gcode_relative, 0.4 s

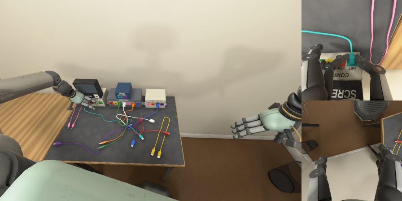R 424 -329 276, 0 0 -100, 0 100 0, 126, tips 0 -75 145, 23 74 147, 0 74 147, -23 74 147. L 529 625 52, 27 -1 -96, -6 100 -2, 9, tips 0 15 144, 23 -78 145, 0 -12 146, -23 -78 145. Base. Camera 130 21 699, 64 17 -75, 25 -97 0

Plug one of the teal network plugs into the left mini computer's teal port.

T2 G91 G1 X0.4 Y-0.2 Z0.6 A0.0 B0.0 C0.0 S14.7
T2 M100 (thumb) 0.0 6.5 1.6
T2 M100 (index) 0.0 -1.9 -1.0
T2 M100 (middle) 0.0 -11.3 3.1
T2 M100 (ring) 0.0 -2.6 -1.0
